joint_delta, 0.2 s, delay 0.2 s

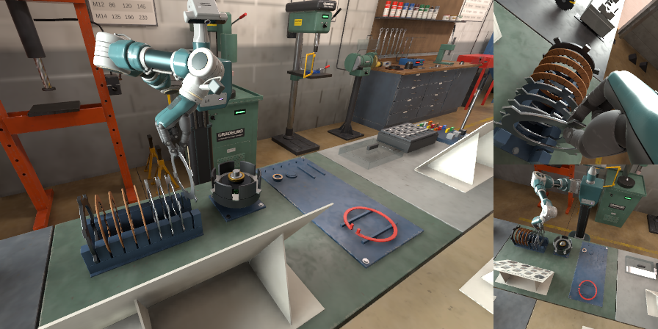R joints 120 39 -117 83 -96 108 -56, 588 -292 243, 0 2 -100, -1 -100 -2, 0, tips 15 39 124, 17 52 125, 6 45 63, -10 43 55, -22 42 50. Torso joints 695. Base. Camera 1167 -427 524, -75 45 -49, 50 86 2

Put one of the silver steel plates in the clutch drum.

R554523511440601485431500t501510496i502489496m500500500r500500500l500500500 T501
